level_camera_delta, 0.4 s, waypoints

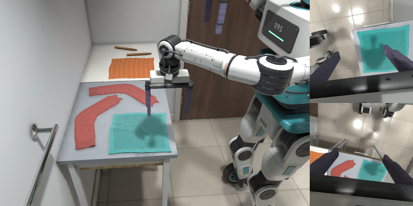R 235 356 1001, 0 100 0, 15 0 -99, 128. L 49 582 717, 0 100 1, -100 0 -6, 128. Base. Camera 1564, 0 60 80, 100 0 0

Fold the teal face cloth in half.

R475539487500524500460 L500510500500500500463
